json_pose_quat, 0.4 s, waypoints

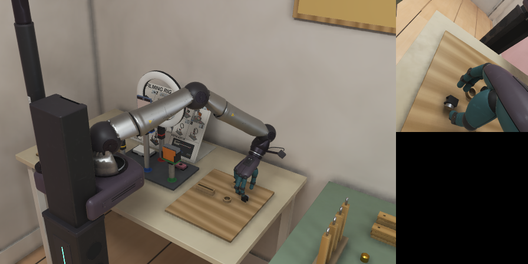R 488 -316 806, 0 0 -100, -98 18 0, 45, tips 15 17 124, 23 77 125, 6 77 125, -10 40 66, -21 39 60. Base. Camera -727 -920 1781, 72 50 -47, 58 -81 2
{"arm": {"position": [0.488, -0.316, 0.806], "rotation": [0.000, -0.641, 0.768, 0.002], "gripper": 0.045, "thumb": [0.015, 0.017, 0.124], "index": [0.023, 0.077, 0.125], "middle": [0.006, 0.077, 0.125], "ring": [-0.010, 0.040, 0.066], "little": [-0.021, 0.039, 0.060]}, "base": [0.000, 0.000, 0.000]}

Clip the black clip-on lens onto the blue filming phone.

{"arm": {"position": [0.488, -0.314, 0.771], "rotation": [0.001, -0.641, 0.767, 0.001], "little": [-0.021, 0.039, 0.059]}}
